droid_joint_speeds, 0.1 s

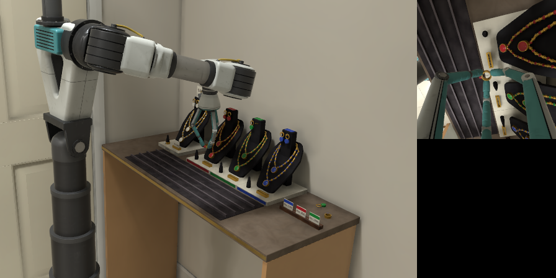R joints 75 24 -91 97 75 -85 122, 571 -23 106, 0 0 -100, 66 -75 0, 17, tips 0 -15 199, 13 8 199, -13 7 199. Torso joints 496. Base. Camera -651 -1277 722, 66 68 -32, 72 -69 4

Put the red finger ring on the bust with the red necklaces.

[-0.10, -0.50, 0.00, -0.58, -0.09, 0.07, 0.01, 0.99, 0.000, 0.000, 0.000, 0.000, 0.000, 0.000, 0.000, 0.000, 0.000, 0.000, 0.000, 0.000, 0.00]
